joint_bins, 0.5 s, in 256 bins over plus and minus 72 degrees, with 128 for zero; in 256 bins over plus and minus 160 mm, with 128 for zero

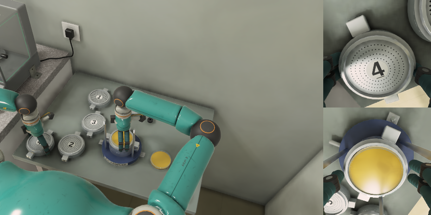R joints 117 43 -79 102 97 -86 -123, 455 -8 90, 0 0 -100, -88 -47 0, 97, tips 0 -59 146, 12 55 147, -12 55 147. L joints 113 100 -104 139 -94 66 -57, 346 305 17, 0 -1 -100, -48 -88 0, 97, tips 0 58 146, 12 -56 147, -12 -56 147. Torso joints 394. Base. Camera -141 -252 999, 66 12 -74, 31 -94 12

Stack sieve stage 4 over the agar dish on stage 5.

132 129 131 127 132 124 127 195 128 130 128 128 128 128 128 128 128 134 133 134 129 139 137 124 165 128 125 127 128 132 127 128 131 127 128 128 128 128
